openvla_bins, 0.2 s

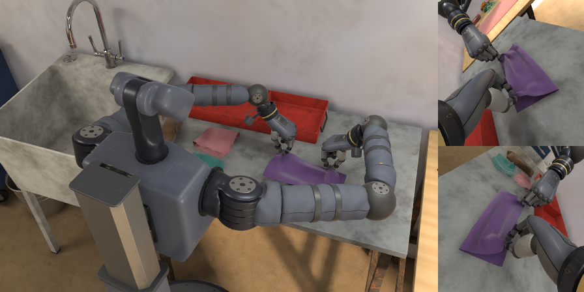R 373 66 1501, 7 73 68, -87 -29 40, 0, tips 17 41 123, 21 54 125, 7 45 63, -10 43 56, -22 42 51. L 220 16 1569, 5 73 68, -87 -30 39, 0, tips 16 -40 123, 17 -55 124, 7 -45 63, -10 -43 56, -22 -42 51. Base. Camera 1141, -6 -73 -68

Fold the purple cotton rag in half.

130 130 136 128 128 128 0 128 128 128 128 128 128 128 128 128 128 128 128 128 128 128 130 130 136 128 128 128 0 128 128 128 128 128 128 128 128 128 128 128 128 128 128 128 128 128 128
